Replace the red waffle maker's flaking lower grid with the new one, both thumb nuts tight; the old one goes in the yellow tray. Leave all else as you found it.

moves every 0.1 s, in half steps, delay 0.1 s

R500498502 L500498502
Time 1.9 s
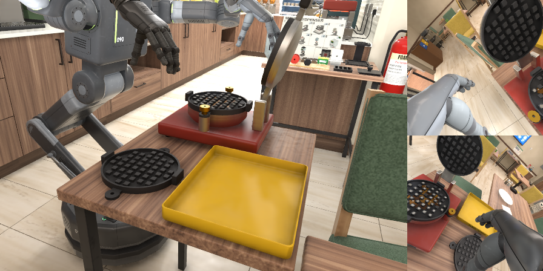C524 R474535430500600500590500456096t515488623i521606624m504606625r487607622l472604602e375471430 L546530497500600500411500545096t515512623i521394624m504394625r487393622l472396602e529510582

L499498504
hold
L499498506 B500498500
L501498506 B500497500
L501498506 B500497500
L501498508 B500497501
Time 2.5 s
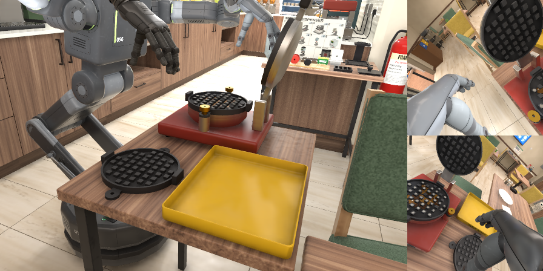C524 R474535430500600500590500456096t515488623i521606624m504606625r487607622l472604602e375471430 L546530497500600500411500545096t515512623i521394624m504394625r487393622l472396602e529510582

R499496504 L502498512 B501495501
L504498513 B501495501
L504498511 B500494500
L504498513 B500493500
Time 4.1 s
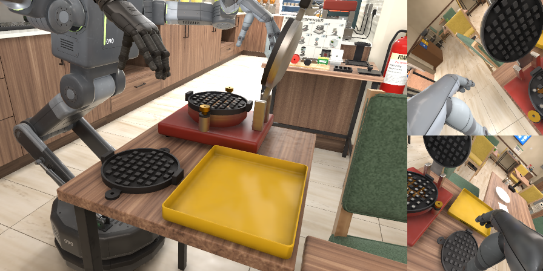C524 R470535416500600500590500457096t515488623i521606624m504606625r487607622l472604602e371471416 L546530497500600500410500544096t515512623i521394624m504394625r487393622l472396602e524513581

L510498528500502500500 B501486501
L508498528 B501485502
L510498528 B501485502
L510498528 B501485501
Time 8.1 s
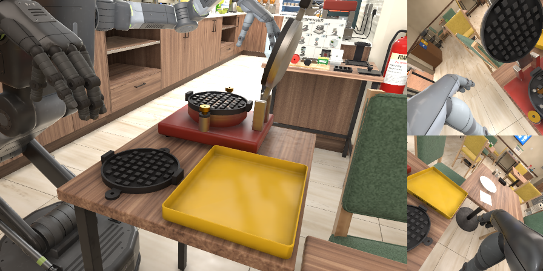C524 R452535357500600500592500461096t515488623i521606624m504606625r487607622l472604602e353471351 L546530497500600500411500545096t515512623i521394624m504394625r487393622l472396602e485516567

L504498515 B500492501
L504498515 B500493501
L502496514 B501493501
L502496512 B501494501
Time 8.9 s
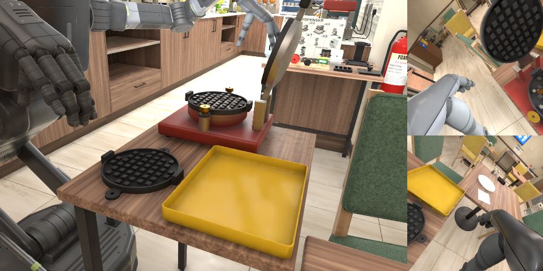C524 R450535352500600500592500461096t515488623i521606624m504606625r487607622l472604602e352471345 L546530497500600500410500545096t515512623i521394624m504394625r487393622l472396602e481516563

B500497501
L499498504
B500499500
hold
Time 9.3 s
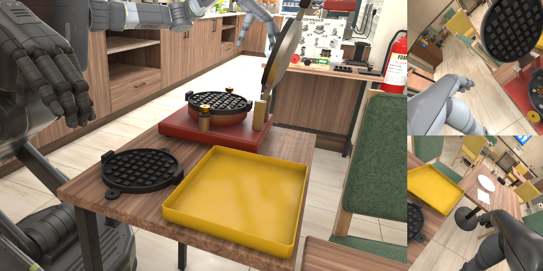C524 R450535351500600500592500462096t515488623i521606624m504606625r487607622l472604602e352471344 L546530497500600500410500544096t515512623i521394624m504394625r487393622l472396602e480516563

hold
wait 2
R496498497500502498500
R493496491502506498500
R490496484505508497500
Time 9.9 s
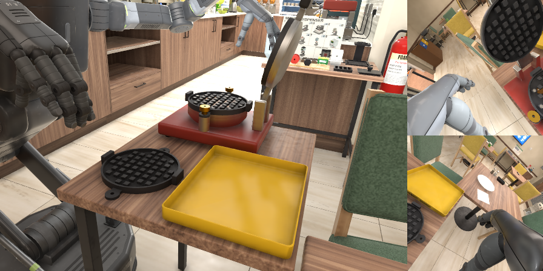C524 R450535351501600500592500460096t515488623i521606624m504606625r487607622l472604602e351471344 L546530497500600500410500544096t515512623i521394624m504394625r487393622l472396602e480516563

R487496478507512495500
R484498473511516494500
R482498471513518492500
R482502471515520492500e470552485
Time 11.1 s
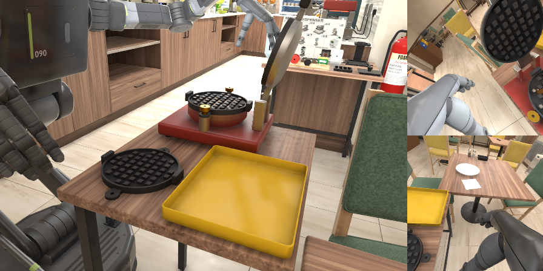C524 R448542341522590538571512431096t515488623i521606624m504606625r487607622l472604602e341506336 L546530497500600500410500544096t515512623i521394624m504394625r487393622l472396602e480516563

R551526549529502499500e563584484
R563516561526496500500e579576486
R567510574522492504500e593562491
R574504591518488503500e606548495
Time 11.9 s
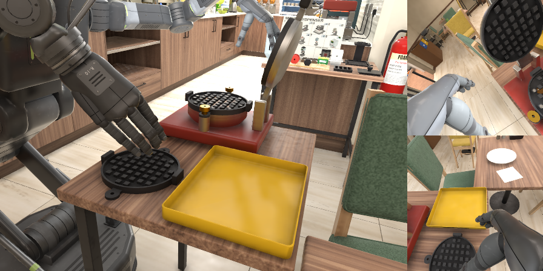C524 R476547376511577563578532447096t515488623i521606624m504606625r487607622l472604602e378531332 L546530497500600500410500544096t515512623i521394624m504394625r487393622l472396602e480516563

R550472628485476504500e628466533
R541472622479478503500e621452540
R530474612475480502500e610442546
R522474605471482501500e599434551
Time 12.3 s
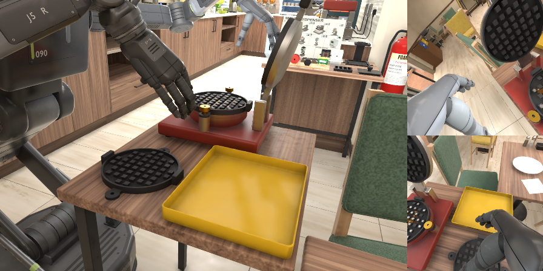C524 R486542402498585553585529457096t515488623i521606624m504606625r487607622l472604602e405525339 L546530497500600500410500544096t515512623i521394624m504394625r487393622l472396602e480516563

R516476592468486499500e586430555
R509478582466488497500e576428559
R507480570466490497500e561430559
R503484557468492495500e550436557
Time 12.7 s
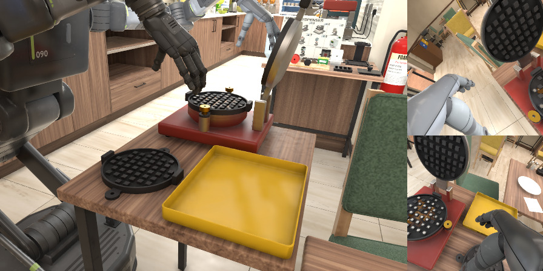C524 R490538421494595531590519460096t515488623i521606624m504606625r487607622l472604602e424510350 L546530497500600500410500544096t515512623i521394624m504394625r487393622l472396602e480516563

R501484545471494493500e538440553
R500488536475496494500e530448550
R501488529477498494500e522452542
R498490522481498495500e516460537
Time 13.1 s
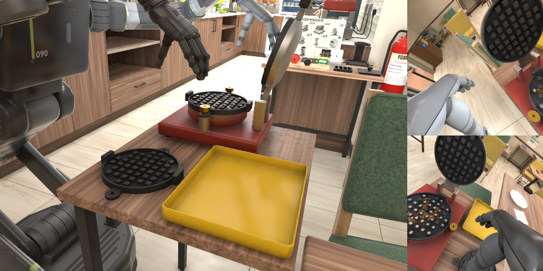C524 R491535429497599511592507461096t515488623i521606624m504606625r487607622l472604602e433497362 L546530497500600500410500544096t515512623i521394624m504394625r487393622l472396602e480516563

R497490516485498495500e512472528
R498492510490500496500e509482522
R499496504494500497500
hold
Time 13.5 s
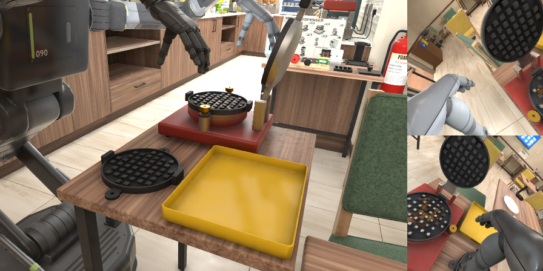C524 R491534432500600501592501461096t515488623i521606624m504606625r487607622l472604602e436491368 L546530497500600500410500544096t515512623i521394624m504394625r487393622l472396602e480516563

hold
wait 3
R494496499
hold
hold
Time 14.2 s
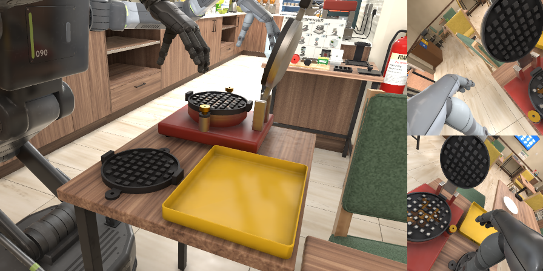C524 R491534432500600500592500461096t515488623i521606624m504606625r487607622l472604602e436490368 L546530497500600500410500544096t515512623i521394624m504394625r487393622l472396602e480516563

R496498497
hold
R498500498500502500500t500503501i500497501m500497500r500497500l500498501 L496500497500504500500t500497501i500503501m500503500r500503500l500502501
R504506501500512500500t500508501i500492501m500491500r500491500l500494503 L489506494500514500500t500492501i500508501m500509500r500509500l500506503
R508512501500522500500t500512501i500489501m500488500r500488500l500492504 L483514491500526500500t500488501i500511501m500512500r500512500l500508504
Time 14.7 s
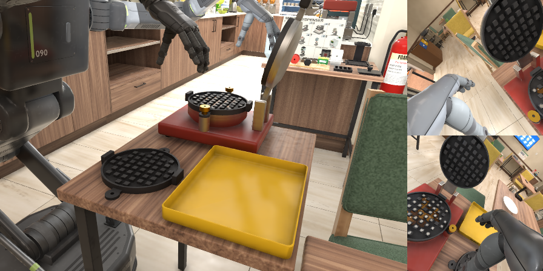C524 R491534432500600500592500461096t515488623i521605624m504606625r487606622l472604603e436490368 L546530497500600500411500545096t515511623i521395624m504394625r488394622l472396603e480516563

R510516504500528500500t500512500i500488500m500488500r500488500 L482518489500532500500t500488500i500512500m500512500r500512500
R510516504500528500500t500511500i500489500m500488500r500488500l501495502 L482518487500534500500t500489500i500511500m500512500r500512500l500505502
R510514502500526500500t500512500i500489500m500488500r500488500l501493503e517500531 L480518487500534500500t500488500i500511500m500512500r500512500l501507503
R510514502500526498500t500513500i500489500m500488500r500488500l500488503e513488532 L480518487500532500500t500487500i500511500m500512500r500512500l501512503
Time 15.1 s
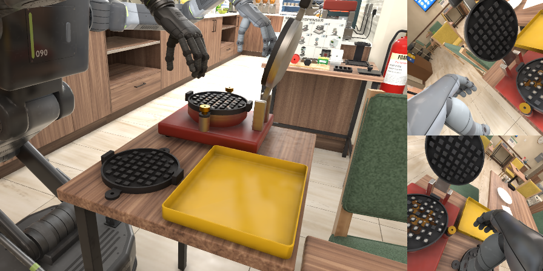C524 R493538433499600500583501445071t515503624i521589626m504590625r488590622l472595607e439491374 L543534495499600500423500564071t515497624i521411626m504410625r488410622l472405607e479518564

R510516502498528498500t500512500i500489500m500488500r500488500l500485502e511480534 L480518487500532500500t500488500i500511500m500512500r500512500l500515502
R512514502498528500500t500510500i500489500m500490500r500494500l500488500e513490534 L480516487498534498500t500490500i500511500m500510500r500507500l500512500
R512516502500526500500t500502500i500495500m500495500r500495500l500492499 L480520489498534500500t500498500i500505500m500505500r500505500l500508499
R510514502500526500500t500502500i500497500m500497500r500496500e518522527 L482518487500532500500t500498500i500503500m500503500r500503500
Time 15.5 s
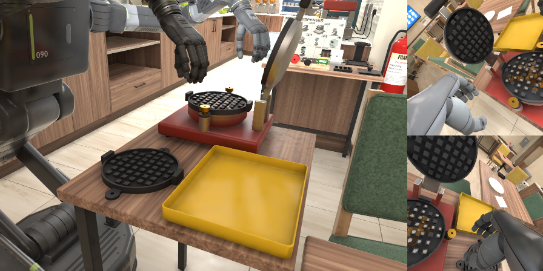C524 R496541433500600500571500429042t515518624i521575626m504575625r488576622l473579610e442489380 L539539492500600500440500580042t515482625i521425626m504425625r488424622l473421610e478521565

R508518501500526500500t500499500i500498500m500499500r500497500l500498500 L480520487500532500500t500501500i500502500m500501500r500503500l500502500
R510516502500526500500t500509498i500494499m500497499 L480518487500534500500t500491498i500507499m500503499
R512514502500528500500t500502500i500499500m500499500 L480518487500534500500t500498500i500501500m500501500
R510514502500528500500t500506499i500497499m500498499 L480518487500532500500t500494499i500502499m500502499
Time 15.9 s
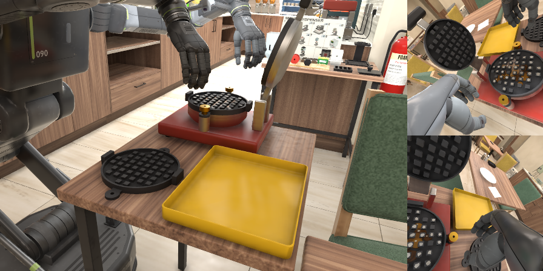C524 R499545433500600500556500417035t515521624i521570625m504572625r488573622l472575609e445493386 L535543490500600500462500592035t515479624i521430625m504428625r488428622l473425609e478523565

R510516502500526498500t500498500i500503500m500501500 L482518489500532500500t500502500i500497500m500499500
R510516504500526498500t500498500 L482518489500532500500t500502500
R510516502500528500500m500501501 L480518487500534500500m500499501
R510516502500526500500t500499501 L480518487500534500500t500501501
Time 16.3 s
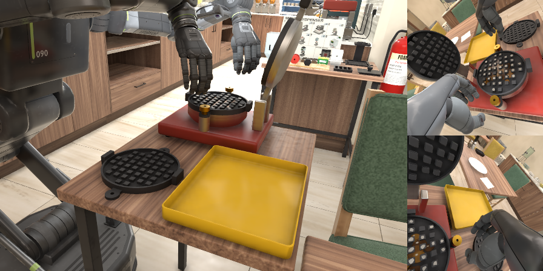C524 R502549434500600500538500407033t515523624i521571625m504571625r488573622l472575609e448496392 L532548487500600500485500599033t515477624i521429625m504429625r488428622l473425609e479525562

R510516502500526500500 L480518487500532500500
R510516502500526500500 L480518487500532500500e508504485
R510514502500526500500 L480518489500532500500
R508512501498522500500 L484514489500528500500
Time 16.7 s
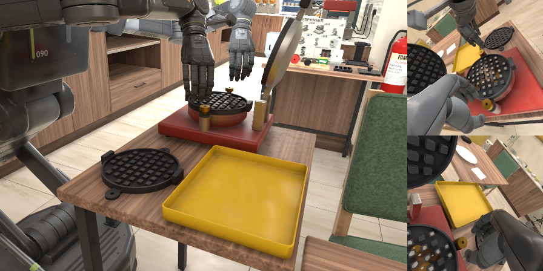C524 R504553435500600500519500402035t515522625i521572625m504572626r488573622l472575609e450500398 L528552485500600500510500600035t515478625i521429625m504428625r488428622l473425609e481527559

R504508501500514500500 L489508494502516500500
L494500497
hold
hold
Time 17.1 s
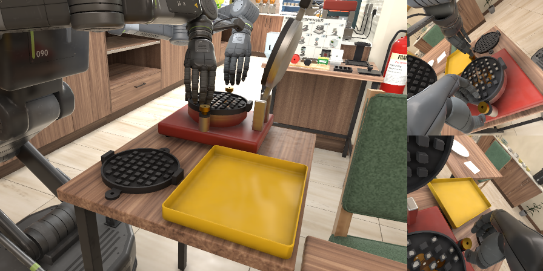C524 R506555435499600500508500400035t515522625i521572625m504572626r488573622l472575609e451502402 L526555484500600500523500597035t515478625i521429625m504428625r488428622l473425609e482528557

hold
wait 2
L496496497
hold
hold
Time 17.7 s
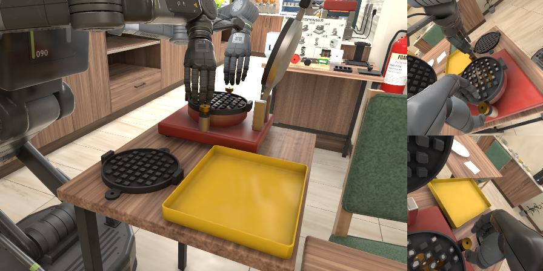C524 R506555435499600500508500400035t515522625i521572625m504572626r488573622l472575609e451502402 L526555483500600500522500597035t515478625i521429625m504428625r488428622l473425609e482528557

R496500499t500501500m500499500r500499500l500499500 Lt500499500m500501500r500501500
R498508500498500498500t500503499r500498500l500498500 L498506500t500497499r500502500l500502500
R498516500t501510498i500496499m500497499 L498518498t500491498i500503499m500503499
R498522500t500501500i500500501m500499500 L498524498t500498500i500500501m500501500l500502500
R498522500t500506499i500497500m500498499 L498520500t500494499i500503500m500502499
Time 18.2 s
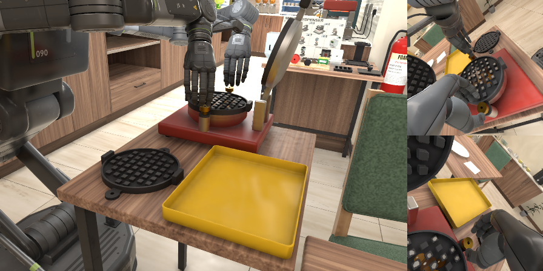C524 R506557435500600499508499400030t515526624i521571625m504570625r488571622l472573609e451503402 L526556483500600500523500597030t515474624i521429625m504430625r488429622l473427609e482529557

R498516500t499496501i500500501m500501500 L498514500t500504501i500500501m500499500
R496508499t500497501i500497500m500498500r500497500l500497500 L498508500t500501501i500503500m500502500r500503500l500503500
R496504497i500495500m500496501r500495500l500495500 L496504497t500503501i500505500m500504501r500505500l500505500
Rt500499500i500494499r500495500l500495500 Li500506499r500505500l500505500
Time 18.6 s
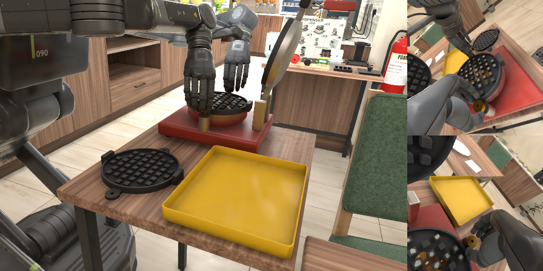C524 R506560435500600499508499400029t515525624i521569626m504569625r488570622l472572609e451506402 L526560483500600500522500597028t515474624i521431626m504431625r488430622l473428609e481530558

Ri500494500m500495500r500495500l500495500 L498498500i500506500m500505500r500505500l500505500
R498498500500498500500t500504499i500499499m500499499r500494500l500494500 L498498500500498498500t500494498i500502499m500501499r500504500l500504500
R498498500500482500500t501514497i500495498m500498498e498488489 L498498500500482498500t501482495i500507497m500503498r500504500l500504500
R496498501500458500500t502523493i500490496m500496498 L498498500500460500500t502476492i499511496m500504498
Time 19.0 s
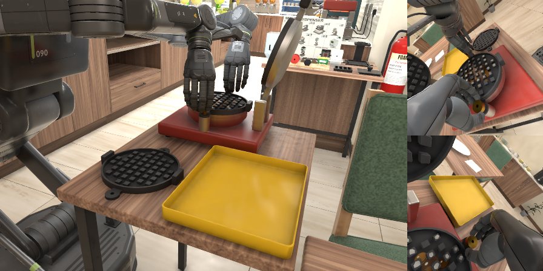C524 R506561435500600499508499400024t515525624i521564625m504564625r488563622l472565609e451506402 L526561483500600500522500598023t515474624i521436626m504436625r488437622l472435609e481530558

R496498499502430500500t501517495i500491497m500497499 L498496500500430500500t502483495i499509497m500503499
R498496498502410498500t501516495i499489497m500496499e482500422 L498496498500408498500t503482495i499512497m500504499
R499496496502402498500t501518494i499486496m500495498 L498496498498402498500t503481494i499513496
R499498496500402498500t502521493i499485496m500494498 L498496498498402500500t503477492i499515495m500505498
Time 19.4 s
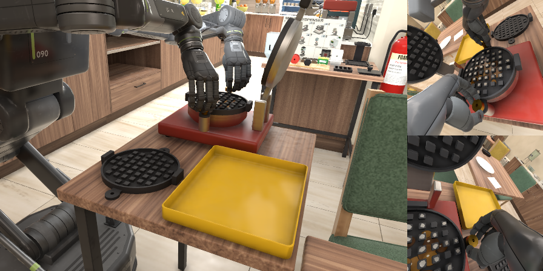C524 R506561436500600500552500415020t516530623i521565625m504564624r488560622l472562609e449503391 L526561483500600501476499597019t514470623i521435625m504437624r488439622l472437609e476529566

R498498498500404500500t502525491i499484495 L498498498500404500500t504474491i499516495m500506498
R498498498500402500500t502526490i499483494e464500423 L498496498500402500500t504473490
R498498498502402500500t502528489i499481493m501492497r500499500l500499500 L498496498500400500500t505472489i499518494m501508497r500501500l500502500
R498496498502402500500i499480493r500498500l500498500 L500498498500400500500r500502500
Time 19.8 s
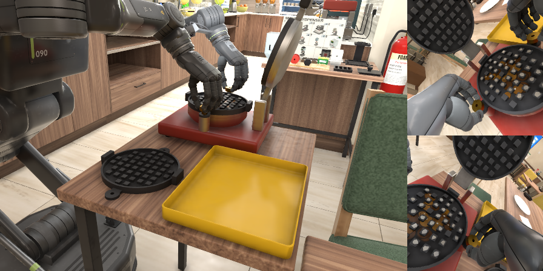C524 R506561435500600500595500470019t515530624i521565625m503563624r488560622l472562609e442504374 L526561483500600501419500559018t514470624i521436625m503437625r488439622l472437609e474528568

R500498500502404500500e468516448 L500498498500402500500
R500498500502410498500 L498496500502408500500
R498498500502416500500 L498498500502416500500
R498498500502420500500 L498498500502418500500t504473490e538496429
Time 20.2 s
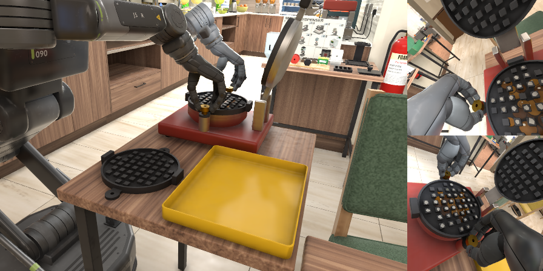C524 R506561435500600500593500538018t515530624i520565625m504562624r488558622l472560609e436506363 L526561483500600500400500493018t514470624i521436625m504437625r488441622l472439609e482532556

R498496500502424500500 L498498498502422502500e538450441
R498496500502426498500 L498498498502428502500t504475491i500517495e536406451
R498496500500428498500e516560525 L498498500502430502500e530392454
R498498500500434498500t501515496i500490497m500496499 L498496502502434502500t503488497i499508498m500504499e522408453
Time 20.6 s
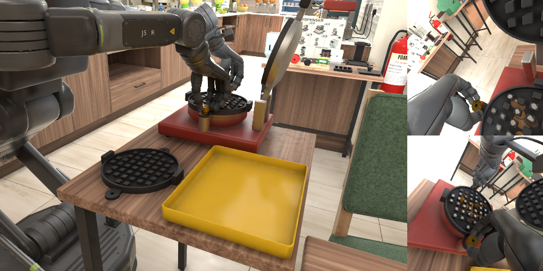C524 R506561435499600501559500581018t515530624i520565625m504562624r488558622l472560609e436513362 L526561483500600499419500441018t513470624i521436625m504437625r488441622l472439609e489523545

R498498500500444500500t500501500i500501500m500501500 L498496502502442502500t501500500i499500500m500501500e516434454
R496498501500470500500t500499500r500501500l500501500 Lt501501500i499499500m500499500r500499500l500499500e506448473
R496498501500510500500t500499500i500501500m500502500r500502500l500502500 L496498499502510500500t501501500i499498500m500498500r500498500l500498500
R496498499498546500500t500499499i500502500m500502500r500503500l500503500 L496496499502546500500t501501500i499498500m500498500r500497500l500497500e489482529
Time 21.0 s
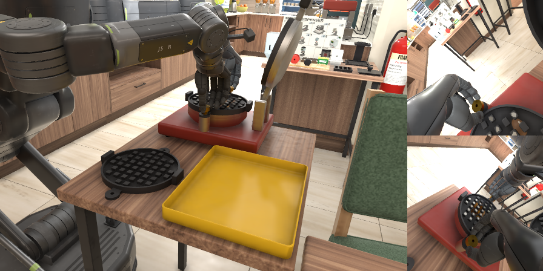C524 R506561435499600501525499597022t515528624i520566625m504563624r488558622l472561609e439520368 L526561483500600500447500415021t513472624i521435626m504436625r488441622l472439609e492508537

R496498497498570500500t500499500i500503500m500503500r500504500l500504500e479486466 L496498501500570500500t500502500i500497500m500497500r500496500l500496500
R498496498500580500500t500497500i500504500m500503500r500504500l500504500 L498496500500580500500t500505500i500496499m500496500r500491500l500491500
R498498500500584500500t500497500 L498498500500584500500t501504500i501497499r500491500l500492500e471500566
R498496502500586498500i500501500m500502500r500506500l500506500e498478498 L498496500500584500500t501502500i500499500r500494500l500494500
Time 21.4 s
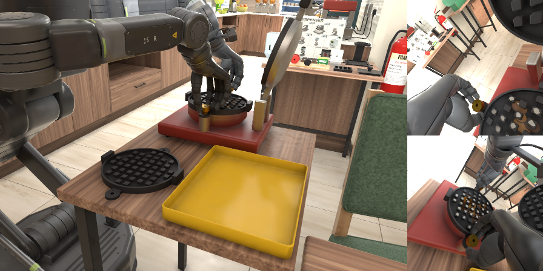C524 R506561435499600500564500577027t515526624i520569625m504567625r488563622l472565609e435517362 L526561483500600500416500446028t514475624i520431626m504432625r488436622l472433609e489505547

R498498500500586498500t500499500m500502500r500507500l500506500 L496498501500586500500m500499500
R498498500502592500500i501499500 L498496500500590500500
R498500500500598500500m500501501 L498498500500596500500
R498498500500596500500e536486554 L498498500498594500500
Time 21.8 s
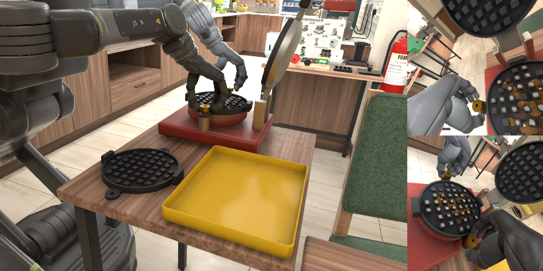C524 R506561435500600501597500524031t515524624i520570625m504569625r488570622l472571609e436513363 L526561483500600501400500507031t515477624i521430626m504430625r488430622l472428609e481506561

R498496500500590500500 L498498502498588502500
R498498498498586500500 L498496500498584502500e478500525
R498500498498582502500 L500496498498582500500
R496498499500580502500 L500496498498580500500
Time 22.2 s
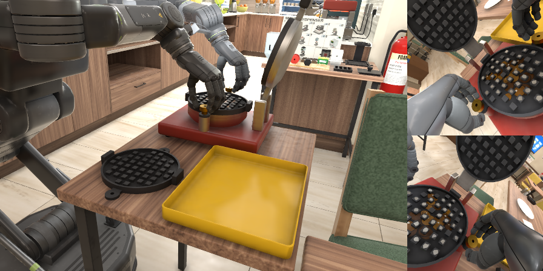C524 R506561435501600501591499459031t515524624i521570625m504570626r488571622l472572609e444511375 L526561483500600501426499567031t515477624i521430626m504430625r488430622l472428609e474508570

R496500501500580502500t500503501i500496500m500495500r500496500l500496500e529504574 L498498500498578500500t500496500i500505500m500503500r500504500l500504500
R496500499500584502500t500504501i500495500m500494500r500495500l500495500e526486579 L498496498500582500500t500495500i501506500m500505500r500505500l500505500
R496498499500586502500t500505500i500495500m500494500r500495500l501495500e521484580 L498498500500586500500i501506500r500505500l500505500e530534464
R496496499500578502500t500506500i500495500m500496500r500495500l501495500e514482573 L498498498500578500500t500496500i500505500m500505500r500505500l500505500
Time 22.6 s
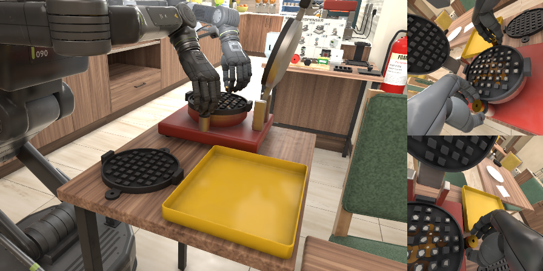C524 R506561435501600500552500415025t515526625i521566625m504566626r488567622l472568609e449511390 L526561483500600500476500597025t515474624i521434626m504433625r488433622l472431609e476510568

R496498499498562502500t501508498i500496499m500498499r500493500l500494500 L496500499500562500500t501495499i499504499m500501500r500506500l500506500
R498498500498526500500t503519495i499490497m501496498 L498496500500528500500t502483495i499510496m500503498
R498498500500484500500t505529489i499485495m501493497 L498498500500486500500t502473490i499515494m500505497
R498498498500450500500t505526490i499485495e491484458 L498496498500450500500t501471489i500517494m500506498
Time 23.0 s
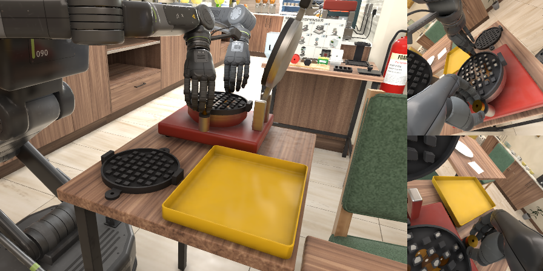C524 R506561435500600499513499401019t513529624i521565626m504563625r488560622l472562609e451509401 L526561483500600500518500598020t516472624i521436626m504437625r488440622l472438609e481514562

R498498498500424498500t505522492i499486495m500494497 L498496498500424498500i499518494r500501500l501501500
R499496496502412498500t505523491i499485494 L498496498500414498500t503472489i499518494m501507498
R501496496502412500500t504522492i499485495 L498496498500414500500r500501500l500501500
R500496498500416500500t502519494i499487496m501496499 L500496498500416500500t504473489
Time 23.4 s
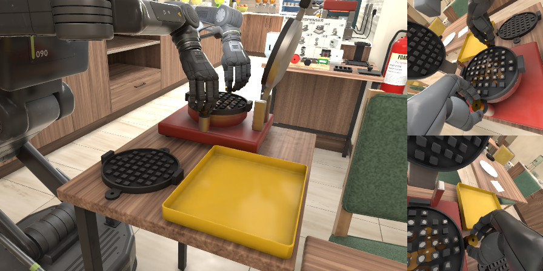C524 R505561435501600500557500418018t515531624i521565625m504562625r488559622l472561609e449506389 L526561483500600500470500595018t514470624i521436625m504437625r488441622l473439609e475513569

R500496500500414498500t503524491i499484495m501495498 L500498498500416500500t504475490i499517494e498490502
R500496500500414498500 L498498498500414500500t504476491m500506498e510484487
R500496500502412500500t503523491i499485495 L498496498500412500500t503477492i498515495
R500496500502408500500t503523492m500495498 L500498498500408500500t504478492
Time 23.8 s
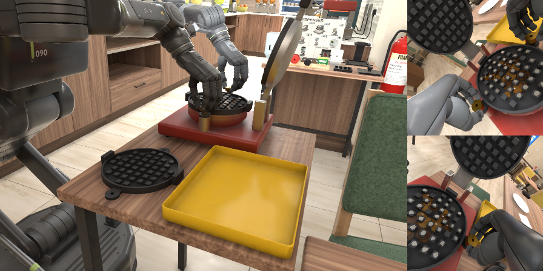C524 R506561435500600500594500466018t515530624i521565625m504562625r488559622l472561609e443505374 L526561483500600500421500561018t514470624i522437625m504437625r488441622l472439609e474511570

R500496500502402498500 L500498500500404500500t504479493i498514496e541490446
R498496500502404498500 L500496500502404500500t504479493m501505498
R498496502502410498500 L498496500502408500500t503480493
R498496502502416498500 L498498500502414500500t503481493i499513495
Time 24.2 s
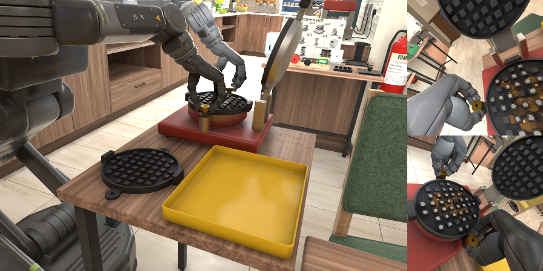C524 R506561435499600500594501533018t515531624i520565625m504562625r488559622l472561609e436509363 L526561483500600499400500498019t514470624i521436626m504437625r488441622l472439609e482509560

R498496502502418498500 L498498502502418500500t503482494m500504498e539498423
R498496502500416498500 L498498502504418503500i499512496e535488425
R498496502500418498500t501519494i500487496m501496499e522546530 L496498499504418503500t503481494e526472425
R496496501500428500500t500508498i500495499m500499500 L496496499502428502500t501492498i500505499m500502500e519462434
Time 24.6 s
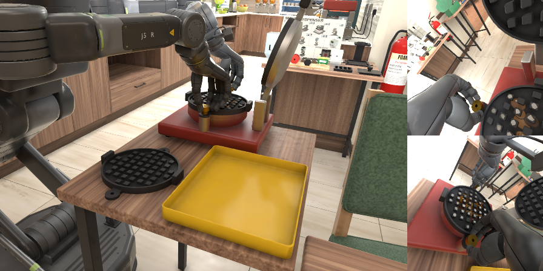C524 R506561435500600501565500576018t515530624i520565625m504562625r488559622l472561609e436515362 L526561483501600499415500447019t514471624i521437625m504437624r488441622l472439609e490508546

R496496501502444500500t500499500i500501500m500501500 L496496501502444500500t500501500i501500500m501500500e510462451
R496498501500466500500r500501500l500501500 L496496501502466500500t500502500i500499500m500499500r500499500l500499500
R494498501500486500500t500499500i500502500m500502500r500503500l500503500 Lt500502500i499499500m500498500r500497500l500497500
Rt500499500i500503500m500502500r500504500l500504500 Lt501502500i499498500m500498500r500496500l500496500
